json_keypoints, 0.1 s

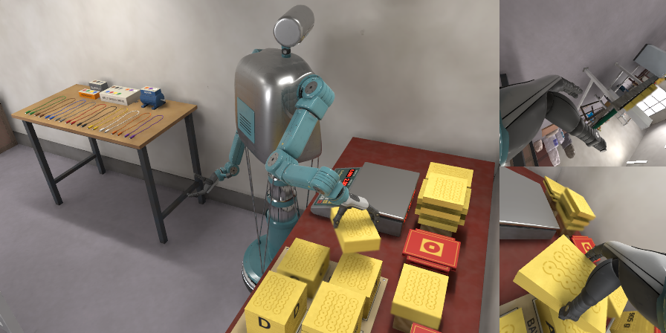R -61 -638 1019, 2 -1 -100, 94 -33 2, 96, tips 15 -14 121, 21 111 121, 5 110 123. L -379 236 739, -92 2 39, 39 1 92, 96, tips 15 12 123, 21 -106 124, 4 -106 125. Base. Camera -744 -1469 1933, 31 78 -54, 91 -41 -7
{"right": {"points": [-63.3, -637.2, 1139.4, -115.7, -618.7, 1018.3, -6.3, -657.3, 1020.6], "thumb": [15.4, -14.2, 120.8], "index": [21.4, 110.5, 120.9], "middle": [4.9, 110.5, 122.8]}, "left": {"points": [-269.0, 234.0, 692.6, -356.7, 237.2, 792.8, -402.1, 235.5, 686.1], "thumb": [15.2, 12.0, 123.1], "index": [21.2, -105.7, 124.2], "middle": [4.1, -106.2, 125.3]}, "base": [0.0, 0.0, 0.000]}

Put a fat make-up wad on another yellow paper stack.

{"right": {"points": [-101.4, -621.5, 1126.4, -150.2, -596.1, 1005.3, -48.3, -648.9, 1007.6], "thumb": [14.2, -7.1, 121.9], "index": [20.8, 100.6, 123.9], "middle": [5.2, 103.8, 124.4]}, "left": {"points": [-268.9, 234.0, 692.6, -356.6, 237.2, 792.9, -402.0, 235.5, 686.1]}}
